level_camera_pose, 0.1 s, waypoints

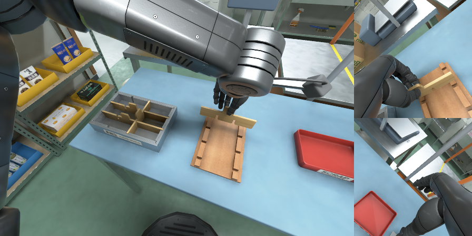R 474 145 172, 0 100 0, 14 0 99, 96, tips 15 -12 123, 21 106 124, 4 106 125, -13 107 122, -28 104 102. L 143 309 275, -1 100 0, -33 0 -95, 2, tips 15 -38 124, 21 -55 126, 3 -56 125, -13 -49 122, -28 -51 110. Base. Camera 448, -2 78 62, 100 3 0
R618536293500600500514500599096t500500500i500500500m500500500r500500500l500500500 L536577319499600500467500405002t500500500i500500500m500500500r500500500l500500500 B500500500

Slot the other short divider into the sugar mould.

R619536293500600500514500599096 L523577322498600499490499401000t501491497i499506498m500502499l500499500
